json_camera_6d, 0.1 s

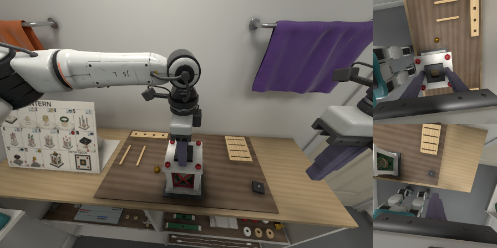R 295 112 300, 0 77 64, 100 4 -6, 0. L -8 90 423, -1 77 64, 7 -64 76, 70. Base. Head 4 40. Camera 1375, 0 -76 -64
{"right": {"position": [0.295, 0.112, 0.300], "rotation": [0.072, -0.642, 0.764, 0.997, 0.043, -0.058], "gripper": 0.000}, "left": {"position": [-0.008, 0.090, 0.423], "rotation": [-0.997, -0.052, 0.053, 0.075, -0.640, 0.765], "gripper": 0.070}, "base": [0.000, 0.000, 0.000], "head": [0.077, 0.700]}

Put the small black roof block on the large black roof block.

{"right": {"position": [0.295, 0.113, 0.303], "rotation": [0.076, -0.642, 0.763, 0.997, 0.046, -0.061], "gripper": 0.000}, "left": {"position": [-0.009, 0.087, 0.420], "rotation": [-0.997, -0.051, 0.054, 0.074, -0.641, 0.764], "gripper": 0.070}, "base": [0.000, 0.000, 0.000], "head": [0.078, 0.700]}
